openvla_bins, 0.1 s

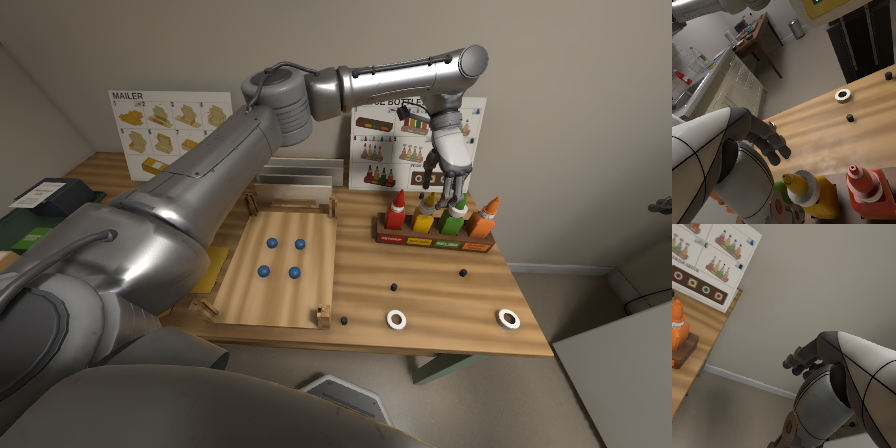R 572 12 366, 0 66 75, 33 -71 63, 104, tips 9 -10 133, 25 112 135, 6 113 135, -11 113 131. L 240 -75 552, 0 66 75, -30 -72 63, 56, tips 13 -15 134, 25 -88 135, 6 -87 136, -11 -46 66. Base. Camera 531, 0 -66 -75

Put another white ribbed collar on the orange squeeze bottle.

128 128 128 128 128 128 255 128 128 128 128 128 128 128 128 128 128 128 128 132 129 119 128 122 121 147 128 128 128 128 129 128 128 128 128 128 129 129 128 128 128
